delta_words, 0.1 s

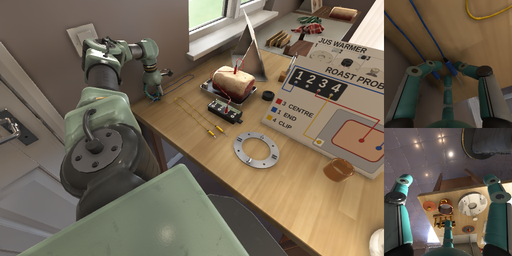R 496 298 -267, 0 100 0, -15 0 99, 142, tips 0 -82 147, 71 41 147, -71 41 147. L -190 541 708, 0 100 0, 75 0 -66, 27, tips 0 22 146, 19 -11 147, -18 -11 146. Base. Head 57 48. Camera 1421, 0 75 67, 100 0 0

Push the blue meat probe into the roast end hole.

R right 0 L down 5 tipaway 0 close 10t500496500i496503500m503502500 B500500500
